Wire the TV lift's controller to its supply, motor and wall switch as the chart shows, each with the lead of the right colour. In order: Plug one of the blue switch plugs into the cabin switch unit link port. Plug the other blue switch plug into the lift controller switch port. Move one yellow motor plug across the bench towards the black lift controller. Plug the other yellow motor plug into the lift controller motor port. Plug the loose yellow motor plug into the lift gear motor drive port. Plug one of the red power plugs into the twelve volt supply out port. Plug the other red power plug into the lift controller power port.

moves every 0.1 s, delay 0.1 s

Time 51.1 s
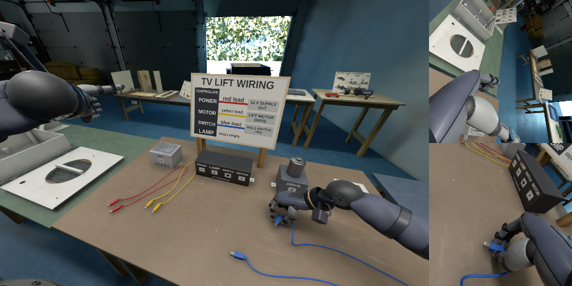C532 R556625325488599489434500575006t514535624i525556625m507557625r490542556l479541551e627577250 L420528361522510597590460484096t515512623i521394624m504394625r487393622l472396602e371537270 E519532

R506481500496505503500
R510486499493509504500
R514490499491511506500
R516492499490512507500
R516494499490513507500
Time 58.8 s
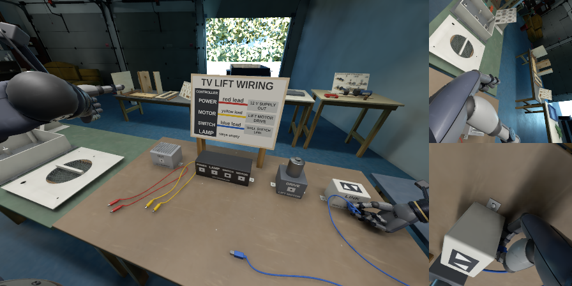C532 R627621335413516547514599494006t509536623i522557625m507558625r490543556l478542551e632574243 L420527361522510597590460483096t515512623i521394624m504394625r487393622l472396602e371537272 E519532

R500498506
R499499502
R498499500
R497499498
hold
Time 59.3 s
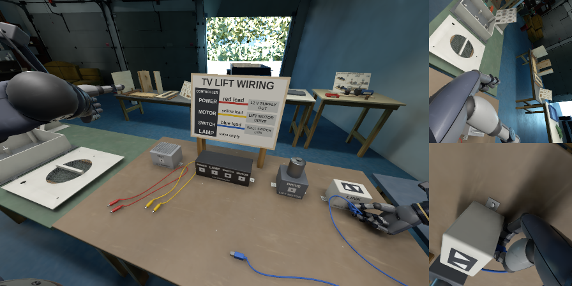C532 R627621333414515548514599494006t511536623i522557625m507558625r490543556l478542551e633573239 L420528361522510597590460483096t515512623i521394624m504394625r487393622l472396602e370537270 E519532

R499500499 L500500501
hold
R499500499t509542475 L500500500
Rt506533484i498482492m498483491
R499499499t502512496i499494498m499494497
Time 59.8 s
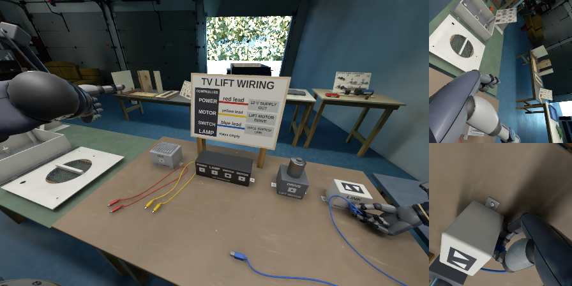C532 R627621333414515548514599495006t512536623i523557625m508558625r490543556l478542551e633573237 L420528362522511597590460484096t515512623i521394624m504394625r487393622l472396602e371537270 E519532

R500498501t500499500i499501500m498501500
R500497502t499498500i498502500m498502500
Rt499497500i499503500m499503500
Rt500497500i499503500m500504500 L499500499
Rt501496500i500504499m499504499r500499504l500498504
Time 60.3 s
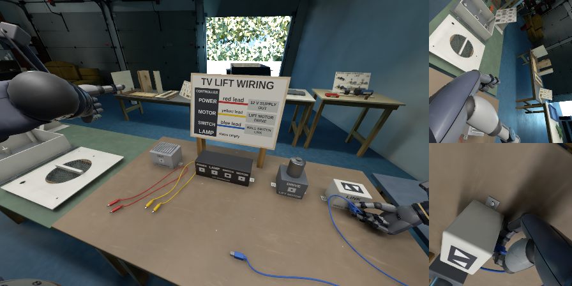C532 R627620333414515548515599495013t512533624i523561626m508561625r490543556l478542551e633573238 L420528361522510597590460484096t515512623i521394624m504394625r487393622l472396602e371537270 E519532

R499499499500500502500t502498501i501503500m499502500l500499503
R499500498500501503500t503499501i501501500r500498506l501498505
R499501498500501503500m499500500l501499503
R499501497500501503500m499500500r500500502
Rr500500502l500500502
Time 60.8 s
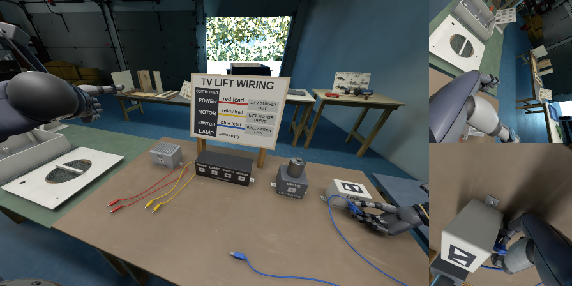C532 R626620333414512549511599495018t514530625i523564625m507563625r490540562l479539556e633573237 L420528361522510597590460483096t515512623i521394624m504394625r487393622l472396602e371537270 E519532

R500501499500500501500r500500502
R500501500500500501500t500505500i500496500r500499504l500500503
Rt500506500i500495500
Rt500506500i500495500
Rt500505500i500500499
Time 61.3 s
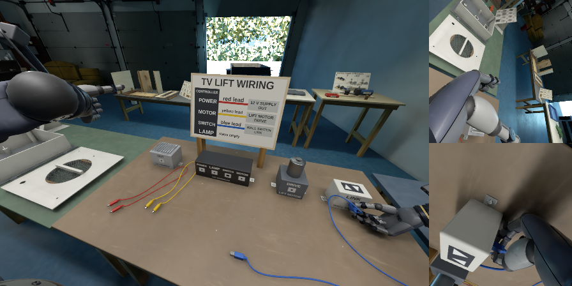C532 R626620332414511549509599495012t515534625i524562626m506562625r490540566l478539559e633574237 L420528361522510597590460483096t515512623i521394624m504394625r487393622l472396602e371537270 E519532

R499501500t500505499i500501499
Rt502517494i498489497m500493497r500501498l501500499
Rt504532484i497479493m499484493r500500497l501500497
Rt507542473i495473488m499477488r500500497
Ri495475488m499479488r500500497l501500497
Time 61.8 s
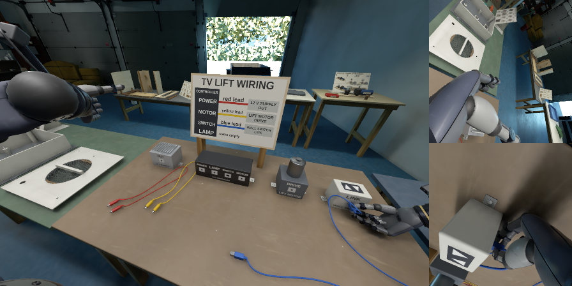C532 R626620332414511549509599495007t515538624i525560626m506560625r490540564l479539558e633574237 L420528361522510597590460484096t515512623i521394624m504394625r487393622l472396602e371537270 E519532

Rt507543473i494475488m500479488r500500497
Rr500500497l500500498
Rr500500497l500500498
hold
Rr500501497l500501498
hold
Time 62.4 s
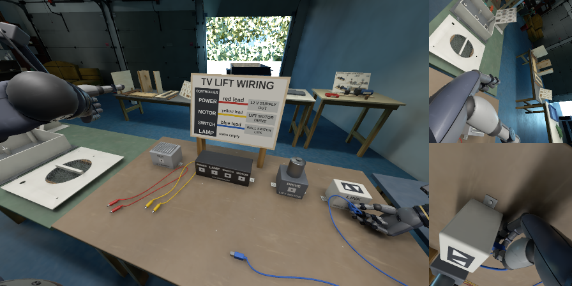C532 R626620332414510549509599495006t514538624i524559625m503560624r490540559l479539554e633574237 L420528361522510597590460484096t515512623i521394624m504394625r487393622l472396602e371537270 E519532

hold
R500500500499500500500r499501499l500501499
R500500501498500500500
R500500504
R501500506r500501499l500501499
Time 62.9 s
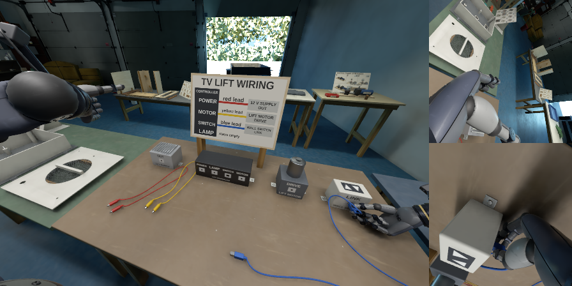C532 R626620333414511549509599493006t513538624i524559625m503560624r490541557l478541552e633574237 L420528361522510597590460483096t515512623i521394624m504394625r487393622l472396602e371537270 E519532

R501499508
R502499510
R502499511
R502498512
R503498514
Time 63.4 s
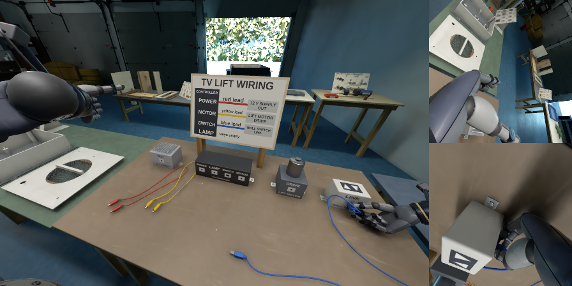C532 R627620335413512548509599492006t511539624i523559625m502560624r490542556l478542551e632574242 L420528361522510597590460483096t515512623i521394624m504394625r487393622l472396602e371537271 E519532

R503498515
R501498513
R500498513
R501498513
R502498512
R501499508
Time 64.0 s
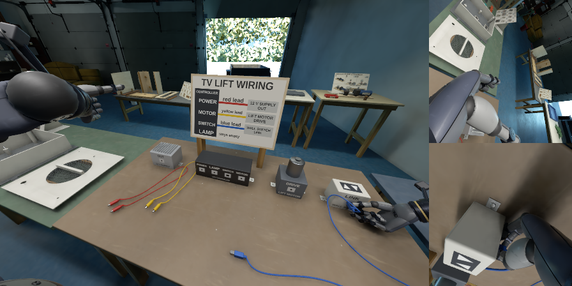C532 R627620336413512548509599491006t510538624i523559625m502560625r490542556l478542551e631575244 L420527361522510597590460483096t515512623i521394624m504394625r487393622l472396602e371537272 E519532

R499499504
R498499501e504496492
R497499499
hold
R499500499 L500500501
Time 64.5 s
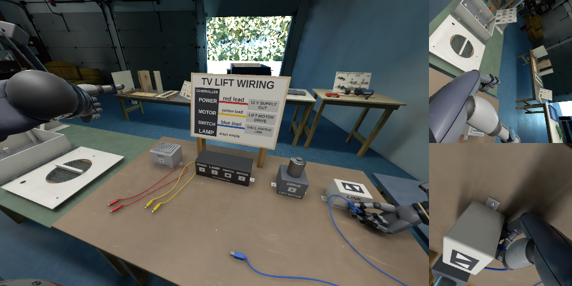C532 R627620333414512549509599493006t512538624i524559625m503560624r490542556l478542551e633573239 L420527361522510597590460484096t515512623i521394624m504394625r487393622l472396602e370537270 E519532

hold
hold
Rt506535482i496481492m502483492r500501500
Rt502513496i499493498m501494498
Rt500499500i501501500m499501500r500499500
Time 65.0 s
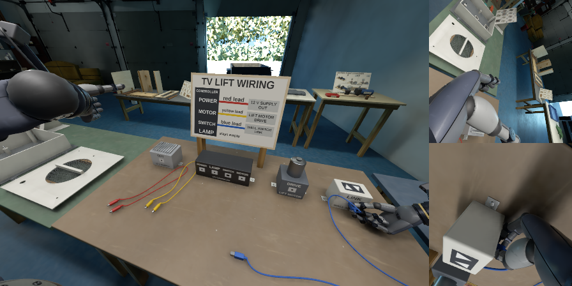C532 R627620333414511549509599493007t513538624i523559626m504560625r490542556l478542551e633573239 L421528361522511597590460484096t515512623i521394624m504394625r487393622l472396602e371536270 E519532

Rt500498500i501502500m499502500r500499500
R499499500t500498499i500503499m499503499
Rt500497500i500504500m499505500
R499501500t501494500i500504500m501507500r500500503l500498503 L499500499
Ri499503500m501507500r500499503l500499503
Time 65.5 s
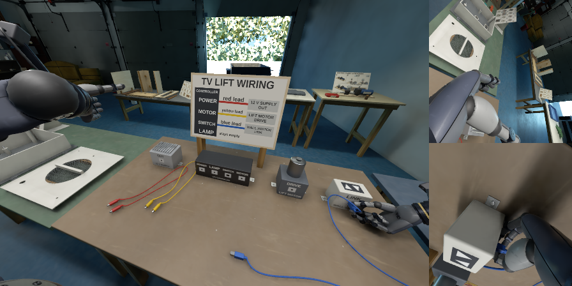C532 R627619334414511549509599493015t513534624i524564625m503563625r490542556l478542551e633573239 L420528361522510597590460484096t515512623i521394624m504394625r487393622l472396602e371536270 E519532

Rt502497500i499501500m503508501r500499507l501498506
R501502500i500498500m503508501l501500503
R502502501m504508501r500500504l500500503
R503502501m503508501r500500502l500500502
R505501499m503508501r500500502
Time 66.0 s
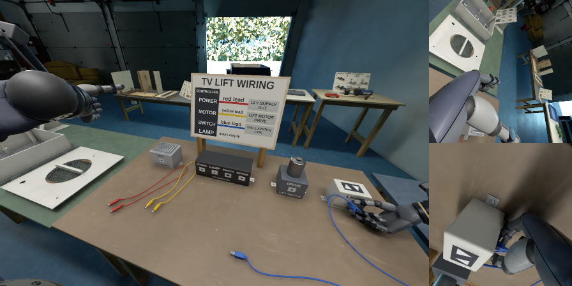C532 R627619334414512549509599493021t515530624i524565626m506567625r490540564l478540557e633573239 L420528361522510597590460483096t515512623i521394624m504394625r487393622l472396602e371537271 E519532

R511500495
R518499491r500500501l500499501
R521496485i499497499
R521491479
R516483473i499500500m499499500l501500501
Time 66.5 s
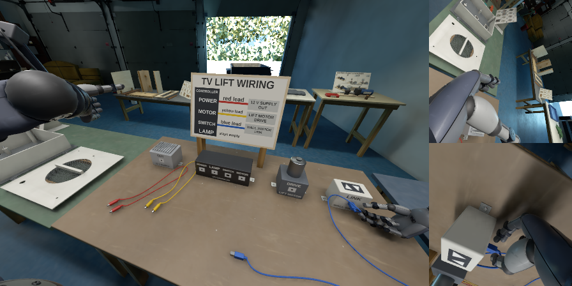C532 R633617328414512549509599493024t515530624i524563625m509574626r490540566l478539559e633572237 L420528361522511597590460484096t515512623i521394624m504394625r487393622l472396602e370537270 E519532

R509477470i500501500m498493500
R501470473m498490500
R494465480
R487460488
R481457494e502484483
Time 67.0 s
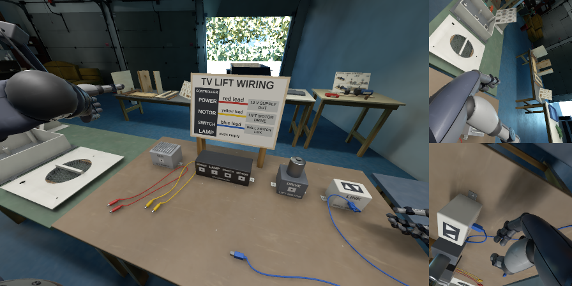C532 R635602315414511550509599493020t515529624i523564625m507565626r490540566l479539560e637566222 L420527361522510597590460483096t515512623i521394624m504394625r487393622l472396602e371537270 E519532

R477456498
R475457499
R475461499
R478465498
R483475499
